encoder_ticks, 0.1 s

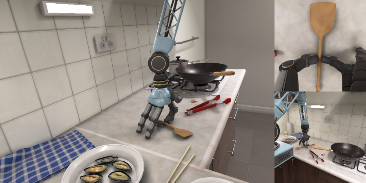R joints -8 43 5 118 -9 19 -45, 610 127 1, 0 1 -100, 41 91 1, 4, tips 0 -16 157, 30 114 166, 0 11 160, -30 114 165. Torso joints 636. Camera 310 746 390, 53 -79 -31, -84 -52 -12
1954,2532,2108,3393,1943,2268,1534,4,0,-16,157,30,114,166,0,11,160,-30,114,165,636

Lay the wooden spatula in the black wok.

1957,2508,2109,3397,1943,2293,1533,0,0,-12,155,30,106,171,0,5,156,-30,106,170,636
